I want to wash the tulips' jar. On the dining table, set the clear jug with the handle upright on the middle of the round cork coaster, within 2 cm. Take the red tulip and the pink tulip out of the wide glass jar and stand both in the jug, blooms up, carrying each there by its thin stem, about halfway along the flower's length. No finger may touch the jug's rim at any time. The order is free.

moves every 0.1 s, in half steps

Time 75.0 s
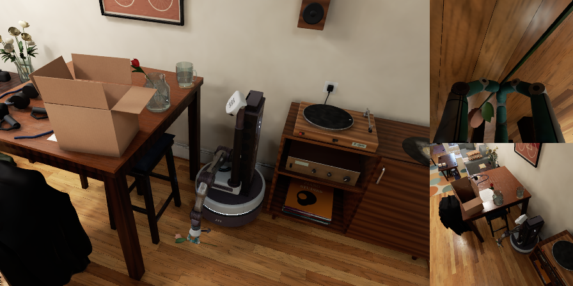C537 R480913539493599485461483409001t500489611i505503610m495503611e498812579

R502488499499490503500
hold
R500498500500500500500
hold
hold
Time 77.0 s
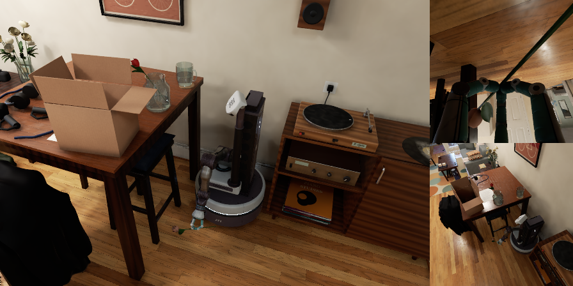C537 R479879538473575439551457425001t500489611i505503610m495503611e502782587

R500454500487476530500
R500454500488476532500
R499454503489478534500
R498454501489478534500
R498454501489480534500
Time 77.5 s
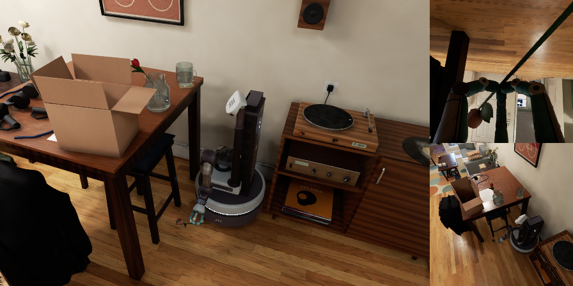C537 R479866538467559426577471443001t500489611i505503610m495503611e503777589

R498454501490482535500
R500454500490482535500
R500454500490484535500
R500456500492486534500
R498464501493488529500
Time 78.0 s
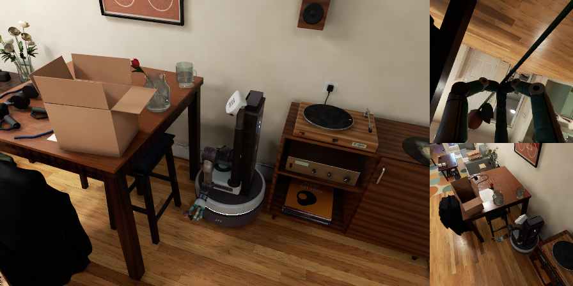C537 R479854537463542417590494457001t500489611i505503610m495503611e504773591

R498472501494492522500
R498486501495496512500
R500494500
hold
hold
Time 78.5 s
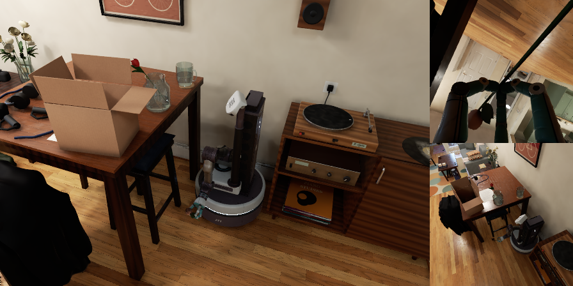C537 R479851537463537415591500460001t500489611i505503610m495503611e504773592

hold
hold
R499500503
hold
hold
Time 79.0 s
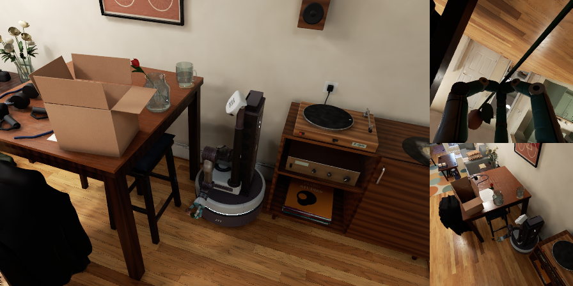C537 R479851538462537415591500459001t500489611i505503610m495503611e504773592

hold
R498498501
R498492501
R500486500e500488500
R500480500e499482498
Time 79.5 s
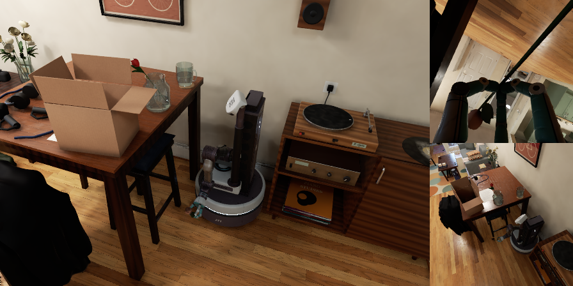C537 R479849537462537415591500459001t500489611i505503610m495503611e504772592

R500474500e498476497
R499468503e499470498
R499460503e499462498
R500456500e500458500
R500450500e502452503
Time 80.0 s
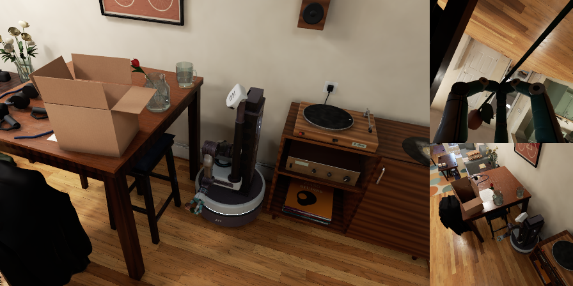C537 R479839537462537415591500459001t500489611i505503610m495503611e504762592

R500446500e503450505
R499450503e502452503
R499458503e500458500
R498460501e499462498
R500458500e499460498
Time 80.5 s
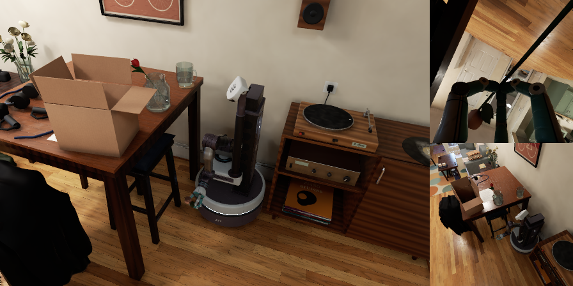C537 R479827537462537415591500459001t500489611i505503610m495503611e504750593

R501456502e499458498
R501456502e499458498
R498456501e499458498
R498454501e500456500
R499454503e501456502
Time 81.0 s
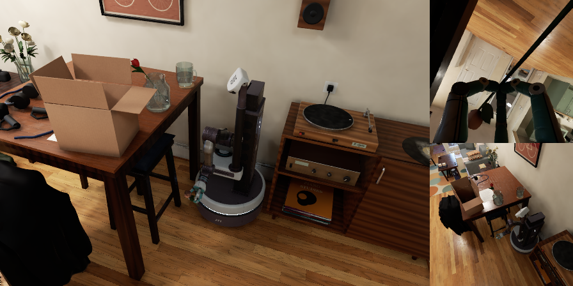C537 R479815537462537415591500459001t500489611i505503610m495503611e504738593

R501460502e499462498
R500458500e499460498
R498456501e499458498
R499454503e500456500
R499456503e500458500
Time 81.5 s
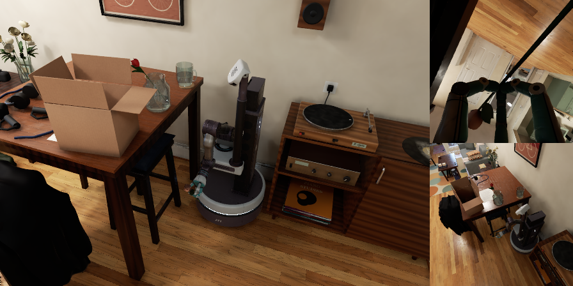C537 R479804538462537415591500459001t500489611i505503610m495503611e504727593

R500458500e499460498
R500456500e500458500
R498456501e500458500
R499458503e500460500
R499458503e499462498
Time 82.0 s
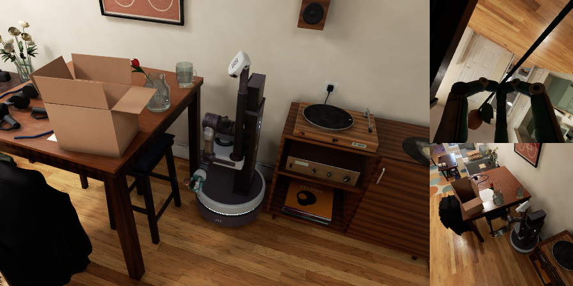C537 R479793537462537415591500459001t500489611i505503610m495503611e504716593

R501460502e499462498
R500460500e499462498
R498458501e500460500
R499456503e500460500
R499460503e499462498
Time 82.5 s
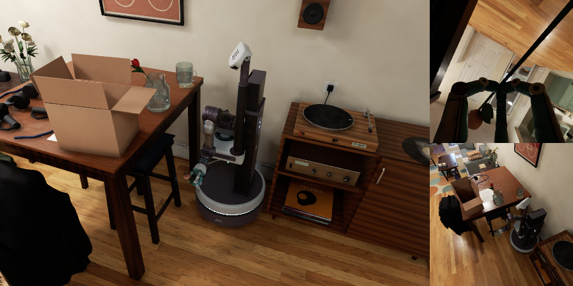C537 R479782537462537415591500459001t500489611i505503610m495503611e504705593

R500460500e499462498
R498458501e500460500
R499460503e499462498
R499458503e499460498
R501456502e500458500
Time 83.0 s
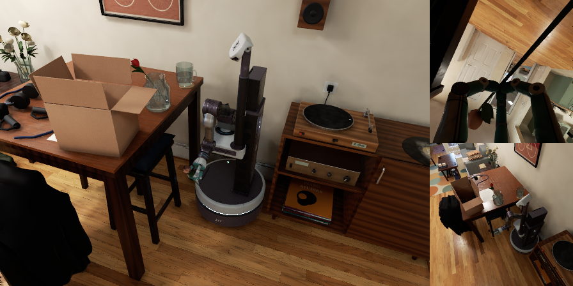C537 R479771537462537415591500459001t500489611i505503610m495503611e504694593

R499458503e500460500
R499460503e499462498
R498458501e499460498
R500456500e499458498
R499456503e499458498
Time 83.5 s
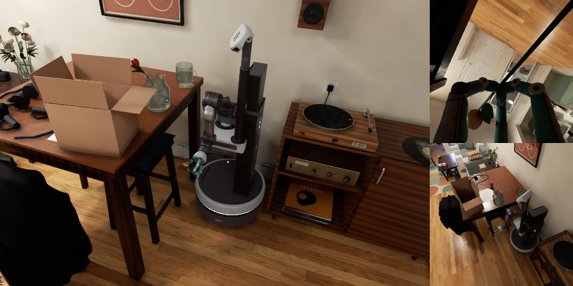C537 R479760537462537415591500459001t500489611i505503610m495503611e504683593

R499458503e498460497
R499464503e496466493
R498470501e496472493
R498478501e498480497
R499484503e500486500
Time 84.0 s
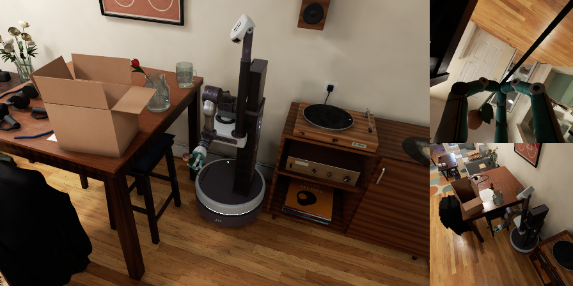C537 R479752537462537415591500459001t500489611i505503610m495503611e503674591

R501490502
hold
hold
hold
R499496503
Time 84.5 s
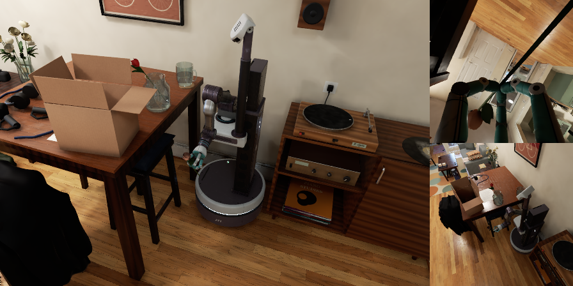C537 R479751537462537415591500459001t500489611i505503610m495503611e504673592

R499492503e500494500
R499486503e499488498
R499478503e499480498
R499472503e499474498
R498466501e499468498
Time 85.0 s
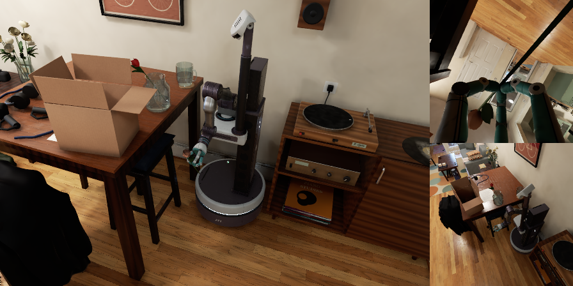C537 R479746537462537415591500459001t500489611i505503610m495503611e504669592

R498462501e499464498
R499456503e500458500
R499448503e502452503
R499442503e504446507
R499448503e503450505
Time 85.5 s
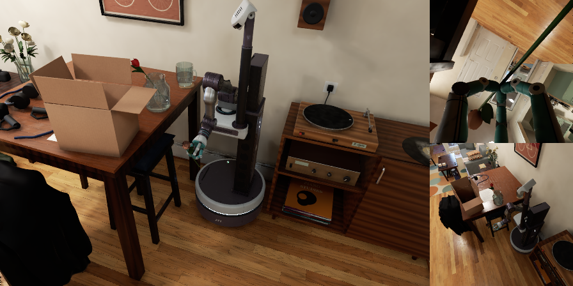C537 R479733537462537415591500459001t500489611i505503610m495503611e504656593

R499456503e500458500
R499460503e499462498
R499458503e499460498
R499456503e499458498
R498454501e499458498
